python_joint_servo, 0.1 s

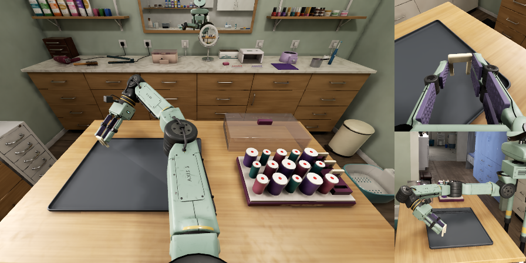R joints -4 92 -79 37 -40 109 -86, 704 369 77, -71 44 -55, 58 81 -11, 37. Torso joints 592. Base. Camera 242 1 473, 78 1 -63, 1 -100 0
arm.servo_j([-0.062, 1.601, -1.384, 0.645, -0.697, 1.907, -1.501])
arm.gripper.move(0.037)
torso.move(0.592)
base.move(0.000, 0.000, 0.000)

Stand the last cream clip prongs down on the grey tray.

arm.servo_j([-0.039, 1.520, -1.330, 0.645, -0.662, 1.814, -1.563])
arm.gripper.move(0.027)
